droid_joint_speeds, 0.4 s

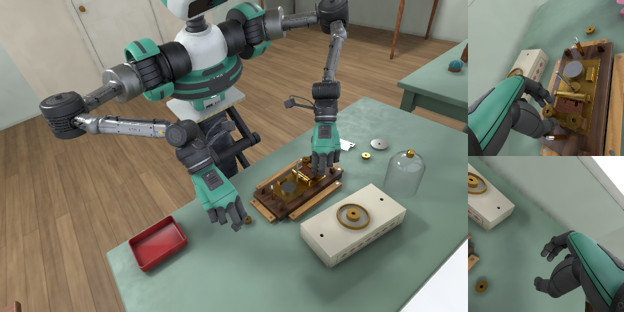R joints 113 64 -105 105 68 -59 49, 577 -270 149, 0 -1 -100, 100 0 0, 38, tips 15 20 124, 23 74 125, 6 73 125, -10 40 66, -21 39 59. L joints 110 40 -116 100 86 -34 16, 545 56 67, -1 1 -100, -68 74 1, 26, tips 15 -26 125, 24 -67 126, 6 -68 126, -10 -40 66, -21 -39 60. Torso joints 219. Base. Camera 966 -426 674, -68 35 -64, 56 81 -16

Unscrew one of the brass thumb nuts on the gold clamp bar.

[0.00, 0.01, 0.00, 0.00, 0.00, 0.00, 0.00, 0.60, 0.000, 0.000, 0.000, 0.000, 0.000, 0.000, 0.000, 0.000, 0.000, 0.000, 0.000, 0.000, 0.000, 0.000, 0.000, -0.66, -0.11, 0.87, -0.67, 1.02, -0.86, -2.46, 0.72, 0.000, 0.000, 0.000, 0.000, 0.000, 0.000, 0.000, 0.000, 0.000, 0.000, 0.000, 0.000, 0.000, 0.000, 0.000, -0.001, 0.000, 0.000, 0.000]
